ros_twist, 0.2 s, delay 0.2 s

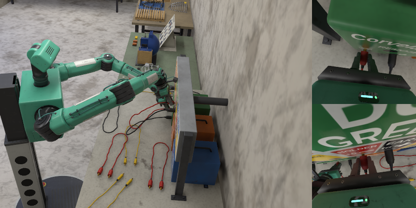R 768 -74 254, 46 -16 -87, -34 -94 0, 22. L 836 123 50, 44 -15 -88, -33 -94 0, 22. Base. Camera 176 -1454 1287, 28 77 -58, 95 -29 7

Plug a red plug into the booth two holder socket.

right_twist: {linear: {x: 0.039, y: -0.015, z: 0.001}, angular: {x: 0.00, y: 0.00, z: 0.00}}
right_gripper: {position: 0.000}
left_twist: {linear: {x: 0.036, y: -0.012, z: 0.001}, angular: {x: 0.00, y: 0.00, z: 0.00}}
left_gripper: {position: 0.000}
cmd_vel: {linear: {x: -0.002, y: 0.000}, angular: {z: 0.00}}
